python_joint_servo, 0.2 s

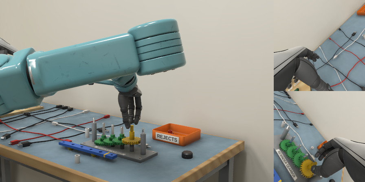R joints 126 56 -116 123 62 -53 62, 532 -199 101, 7 2 -100, 96 28 7, 25, tips 15 27 124, 23 66 125, 7 67 125. L joints 80 63 -33 129 72 -105 52, 459 292 206, 0 0 -100, -100 0 0, 96, tips 15 12 123, 21 -106 124, 4 -106 125. Torso joints 223. Base. Camera -269 -860 375, 77 61 -17, 62 -78 -1
right.servo_j([2.205, 0.979, -2.022, 2.139, 1.091, -0.933, 1.082])
right.gripper.move(0.025)
right.move_thumb(0.015, 0.027, 0.124)
right.move_index(0.023, 0.066, 0.125)
right.move_middle(0.007, 0.067, 0.125)
left.servo_j([1.388, 1.101, -0.575, 2.257, 1.264, -1.832, 0.899])
left.gripper.move(0.096)
left.move_thumb(0.015, 0.012, 0.123)
left.move_index(0.021, -0.106, 0.124)
left.move_middle(0.004, -0.106, 0.125)
torso.move(0.223)
base.move(0.000, 0.000, 0.000)

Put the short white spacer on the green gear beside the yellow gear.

right.servo_j([2.248, 0.926, -2.026, 2.044, 1.207, -0.888, 0.969])
right.move_thumb(0.015, 0.026, 0.124)
left.servo_j([1.392, 1.099, -0.575, 2.255, 1.265, -1.834, 0.898])
torso.move(0.222)
